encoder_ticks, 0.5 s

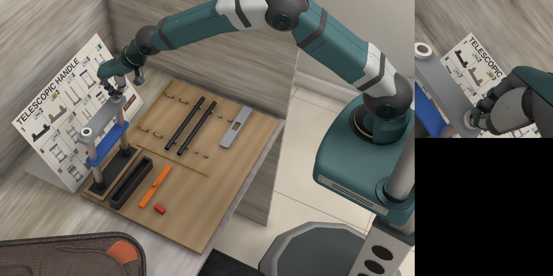R joints -20 46 76 20 0, 713 260 316, 0 0 -100, 94 35 0, 0, tips 15 39 125, 21 51 126, 4 51 126. Torso joints 745. Base. Camera -82 989 1456, 34 -51 -79, -83 -56 1
1816,2576,2917,2281,2047,0,15,39,125,21,51,126,4,51,126,745,0,0,2048

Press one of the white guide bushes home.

1815,2591,2919,2260,2048,0,18,66,112,19,33,117,5,41,121,745,0,0,2048
